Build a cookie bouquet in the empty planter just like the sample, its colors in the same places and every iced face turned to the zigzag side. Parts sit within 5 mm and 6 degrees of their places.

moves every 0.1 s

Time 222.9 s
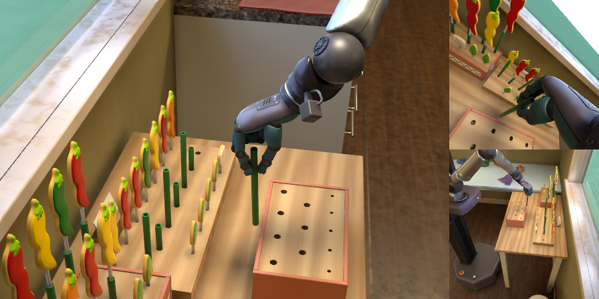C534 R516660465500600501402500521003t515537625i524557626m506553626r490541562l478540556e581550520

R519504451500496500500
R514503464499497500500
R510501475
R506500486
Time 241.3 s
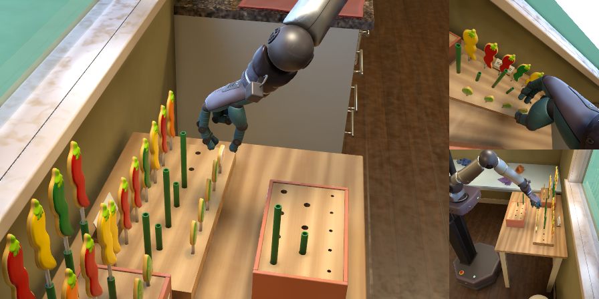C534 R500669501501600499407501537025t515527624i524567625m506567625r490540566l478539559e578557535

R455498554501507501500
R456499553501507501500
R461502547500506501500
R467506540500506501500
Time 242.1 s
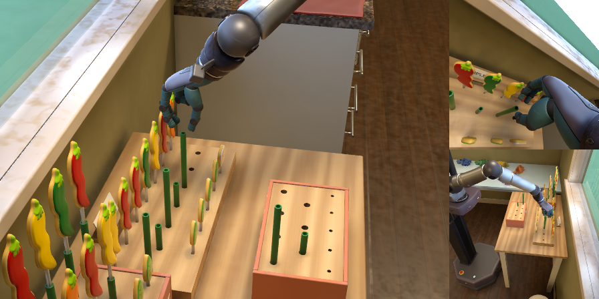C534 R482672523501600500412501547025t515527624i524567625m506567625r490540566l478539559e574569542

hold
hold
hold
R501508500500500501500
R501517500
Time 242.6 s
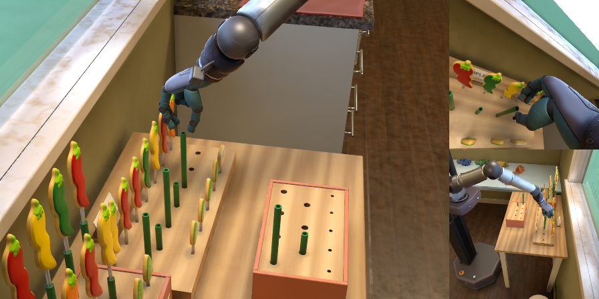C534 R481673523500600500412500547025t515527624i524567625m506567625r490540566l478539559e573569542

R502527500
R501531500
R502529500
R501524501
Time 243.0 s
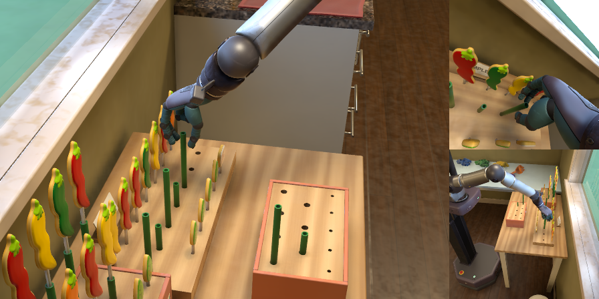C534 R482684523500600500412500547025t515527624i524567625m506567625r490540566l478539559e570574541

R501516501
R501510501
hold
R502502500
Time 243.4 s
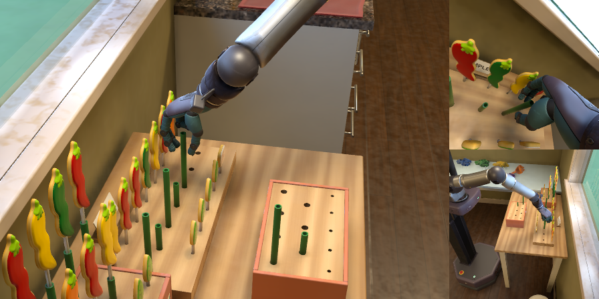C534 R481687523500600500412500547025t515527624i524567625m506567625r490540566l478539559e569577540

hold
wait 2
Rt500505500i500495500m500496500
hold
Rt500505500i500494500m500496500
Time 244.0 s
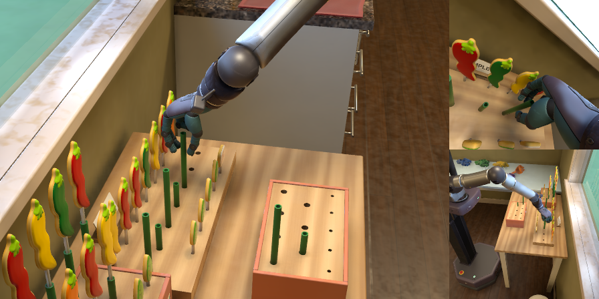C534 R482687523500600500412500547019t515530625i524563626m506564625r490540566l478539559e569577540

Rt500505500i499494500m500496500
Rt500505500i499494500m500496500
Rt500505500i500494500m500496500
Rt500505500i500494500m500495500
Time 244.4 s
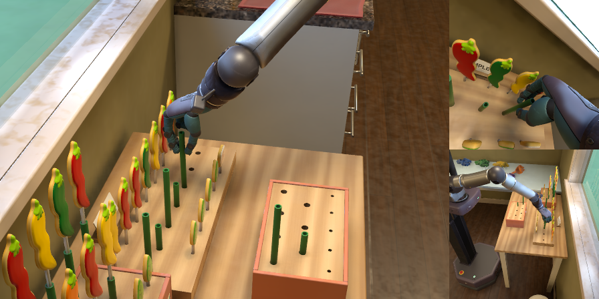C534 R482687523500600500412500547008t515535625i524557626m506559625r490540566l478539559e569577540

Rt500500499i500499499
Rm500495500
Rm500495500
Rm500495500
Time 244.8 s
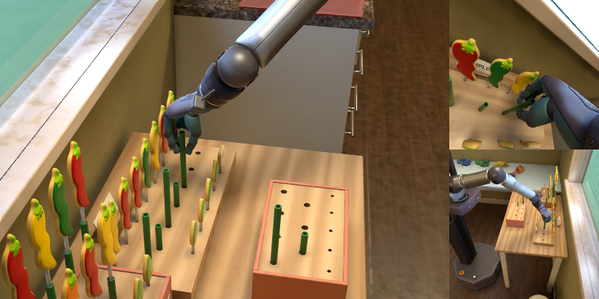C534 R482687523500600500412500547006t515534624i524557625m506554625r490540566l478539559e569577540

Rt501504499i499498499m500500499l501500500
R501498501r500501498l501500498
R501490501i500498500r500500497
R501479501t500503500r500500497l500500497
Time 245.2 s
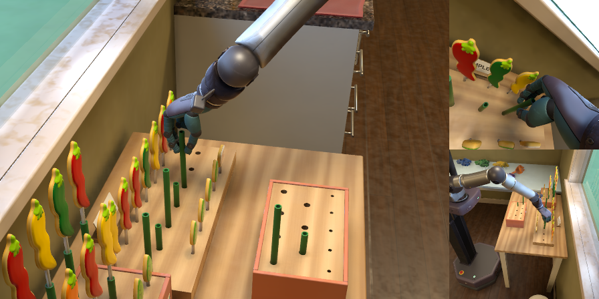C534 R482687523500600500412500547005t515535624i524557625m506554625r490540564l479540558e569577540

R502465500r500501498
R503454499
R504444497500498500500
R507439493500495500500
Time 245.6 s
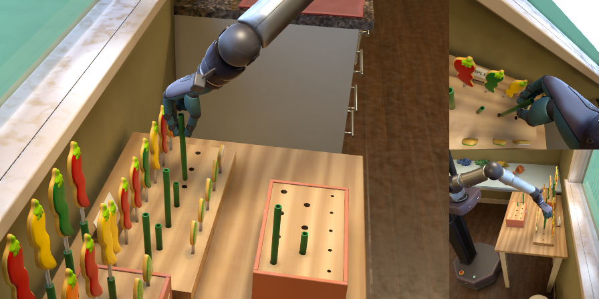C534 R482676523500600500412500547005t515536624i524557626m506554625r490541562l479540556e573569541

R513439486500493500500
R520444478500493500500
R528457467500493500500
R535471459500493500500
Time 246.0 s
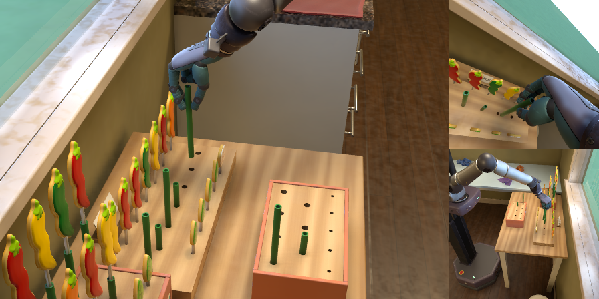C534 R487656516499600500408499540005t515536624i524557626m506554625r490541562l479540556e581557541

R540486453500493499500
R542495450500493499500
R543500449500493499500t500503499i499497499m500498500r500500499
R543502449500493500500
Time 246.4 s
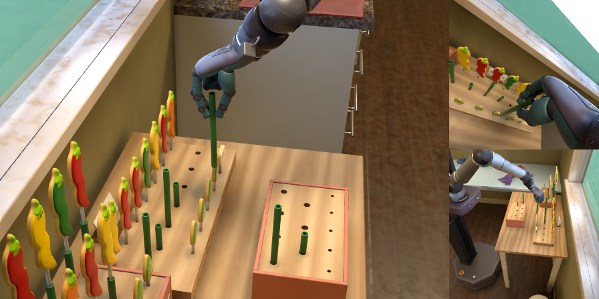C534 R499653500500600500406500533005t515536624i524557626m506554625r490541562l479540556e585550536

R543503448500492500500e503490482
R543504449500493500500
R543505449500493500500
R543506451500493500500
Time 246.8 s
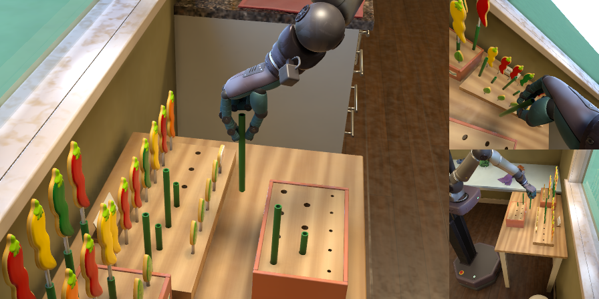C534 R510654486500600501403500526004t514535624i524556626m506553625r490541561l479539556e586546530

R538508456500493500500
R531511464500494499500
R521513476499496499500
R513514486
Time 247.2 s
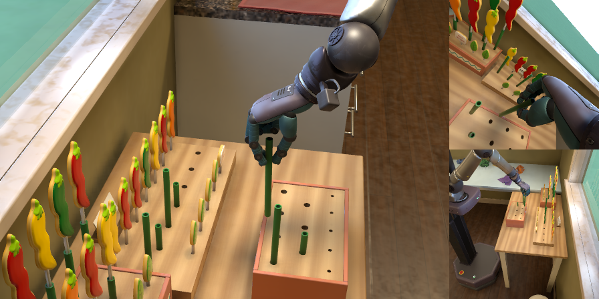C534 R522658471500600501402500519004t514535624i524556626m506553625r490541561l479539556e584546524

R507510494
R504505498500499500500
hold
hold
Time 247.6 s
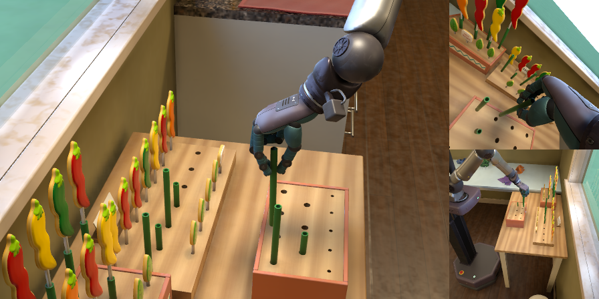C534 R524660469500600500402500517004t514535624i524556626m506553625r490541561l479539556e583548523

hold
R506504500
R509508499
R510512499
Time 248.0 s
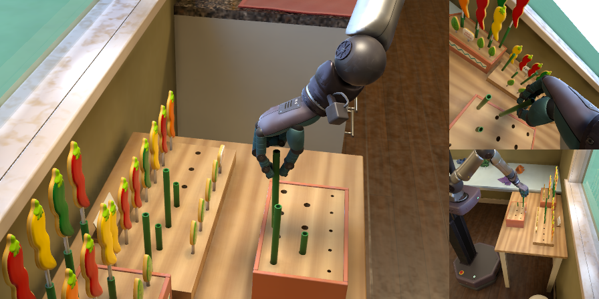C534 R525662469500600500401500517004t514535624i524556626m506553625r490541561l479539556e583548522

R508512499
R505511500
R503509501
R501507501
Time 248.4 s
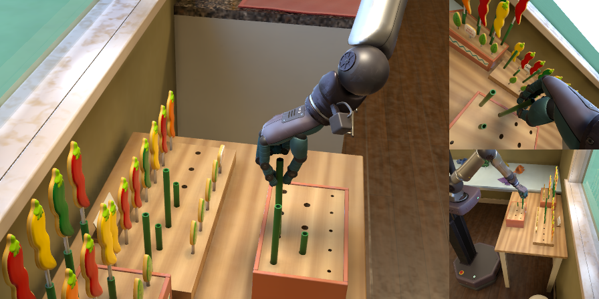C534 R526666468500600500401500517004t514535624i524556626m506553625r490541561l479539556e581550521

R501506501
R501506501
R501506501
hold
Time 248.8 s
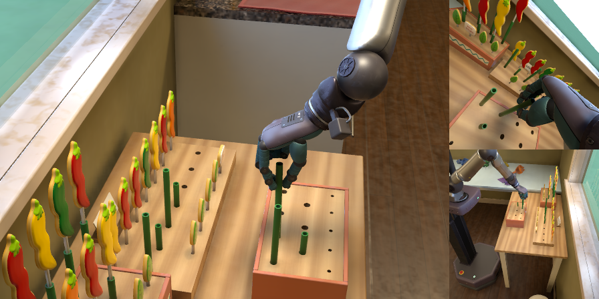C534 R526668469500600500401500517004t514535624i524556626m506553625r490541561l479539556e579551521

R501502500
hold
hold
hold
R502506501500500502500t501504499m500499499
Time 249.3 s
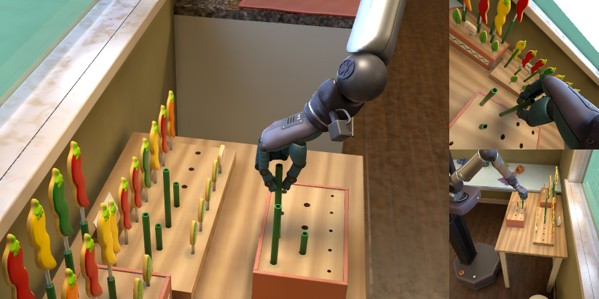C534 R526669468500600500401500517004t514535624i524556626m506553625r490541561l479539556e579552521

R503513502499500502500
R504519502499500502500
R504520502499500502500
R504516501
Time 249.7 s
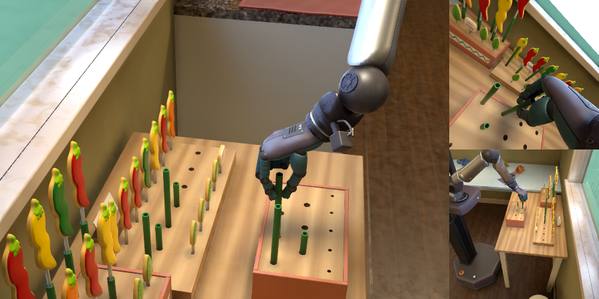C534 R527674469498600500402498517004t515536624i524556626m506553625r490541561l479539556e576555520

R503512501
R502507501
hold
hold
